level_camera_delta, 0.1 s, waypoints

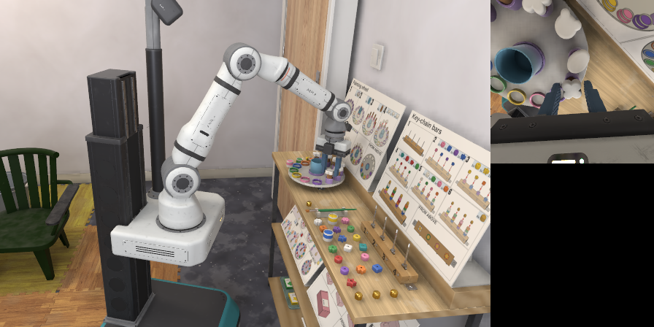R 316 578 1250, 0 100 0, 79 0 -61, 37. Base. Camera 655, 1 41 91, 100 -2 0

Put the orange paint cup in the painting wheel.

R499486503500501501500 B500500500
